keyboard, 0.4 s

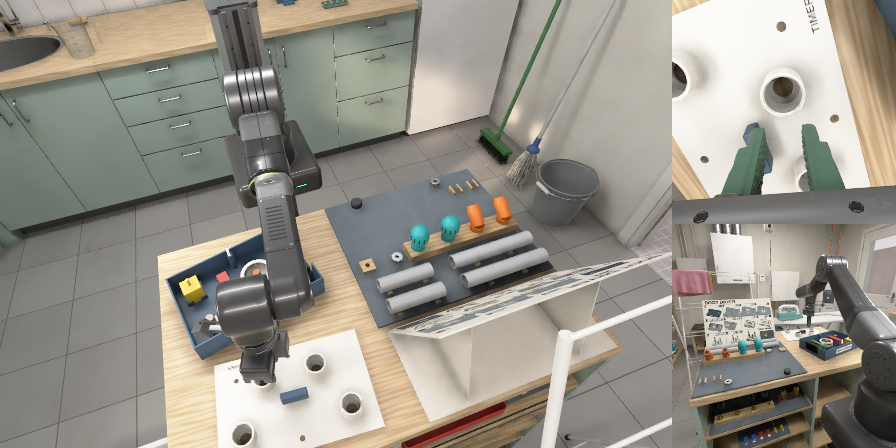R -157 719 295, 0 100 0, 0 0 100, 28. Base. Camera 800, -4 74 67, 100 5 0

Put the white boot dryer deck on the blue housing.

> d31 f20 s26 q12
